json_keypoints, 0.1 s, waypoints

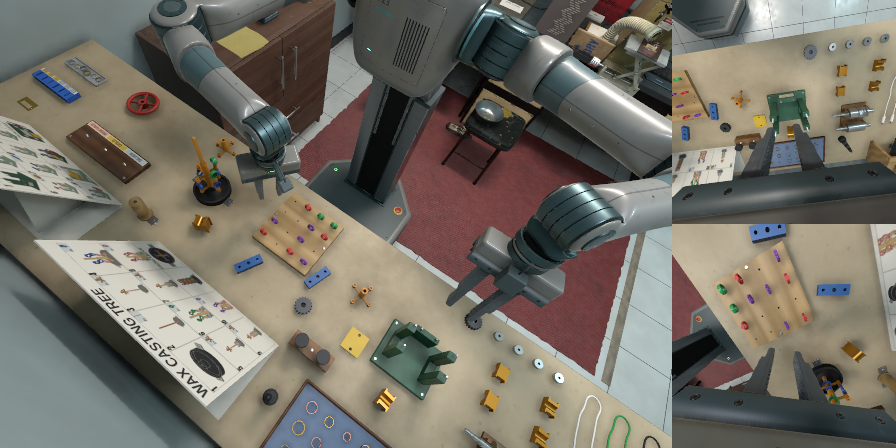R 578 -46 975, -8 -12 -99, 82 -57 0, 35. L 605 455 1120, 26 0 -96, 0 100 0, 35. Base. Camera 906 287 1696, -44 -18 -88, -58 81 12
{"right": {"points": [587.8, -32.0, 1094.2, 555.5, -30.1, 975.4, 600.6, -61.7, 975.4]}, "left": {"points": [573.6, 455.1, 1235.6, 605.1, 482.6, 1119.8, 605.0, 427.3, 1119.8]}, "base": [0.0, 0.0, 0.000]}

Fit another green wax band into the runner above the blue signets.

{"right": {"points": [542.5, 46.3, 1070.3, 519.2, 68.6, 951.5, 533.0, 15.3, 951.6]}, "left": {"points": [573.6, 456.0, 1235.7, 605.6, 482.8, 1119.8, 605.1, 427.6, 1120.1]}, "base": [0.7, -0.1, 0.000]}
